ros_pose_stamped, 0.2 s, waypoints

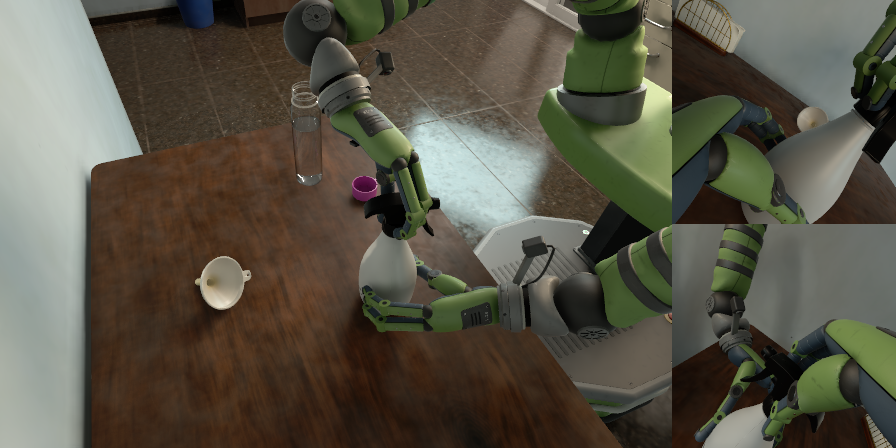R 712 88 925, -5 28 -96, -18 94 28, 31, tips 15 20 147, 23 66 144, 6 66 144. L 703 105 809, 32 -87 -37, -94 -34 -1, 83, tips 15 7 146, 23 -91 144, 6 -91 144. Camera 924 433 1345, -24 -63 -73, -93 36 0
right_pose: {position: {x: 0.7122, y: 0.0881, z: 0.9250}, orientation: {x: 0.092, y: -0.985, z: -0.142, w: 0.013}}
right_gripper: {position: 0.0313}
right_thumb: {thumb_x: 0.0151, thumb_y: 0.0198, thumb_z: 0.1474}
right_index: {index_x: 0.0233, index_y: 0.0658, index_z: 0.1437}
right_middle: {middle_x: 0.0056, middle_y: 0.0663, middle_z: 0.1436}
left_pose: {position: {x: 0.7030, y: 0.1046, z: 0.8091}, orientation: {x: 0.678, y: -0.477, z: 0.460, w: 0.319}}
left_gripper: {position: 0.0827}
left_thumb: {thumb_x: 0.0148, thumb_y: 0.0065, thumb_z: 0.1458}
left_index: {index_x: 0.0231, index_y: -0.0911, index_z: 0.1438}
left_middle: {middle_x: 0.0064, middle_y: -0.0913, middle_z: 0.1442}

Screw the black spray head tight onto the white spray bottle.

right_pose: {position: {x: 0.7127, y: 0.0878, z: 0.9245}, orientation: {x: 0.051, y: -0.988, z: -0.144, w: 0.008}}
right_gripper: {position: 0.0148}
right_thumb: {thumb_x: 0.0155, thumb_y: 0.0342, thumb_z: 0.1473}
right_index: {index_x: 0.0213, index_y: 0.0543, index_z: 0.1397}
right_middle: {middle_x: 0.0056, middle_y: 0.0602, middle_z: 0.1411}
left_pose: {position: {x: 0.7029, y: 0.1052, z: 0.8087}, orientation: {x: 0.679, y: -0.476, z: 0.459, w: 0.321}}
left_gripper: {position: 0.0676}
left_thumb: {thumb_x: 0.0144, thumb_y: -0.0099, thumb_z: 0.1489}
left_index: {index_x: 0.0225, index_y: -0.0791, index_z: 0.1435}
left_middle: {middle_x: 0.0061, middle_y: -0.0812, middle_z: 0.1431}
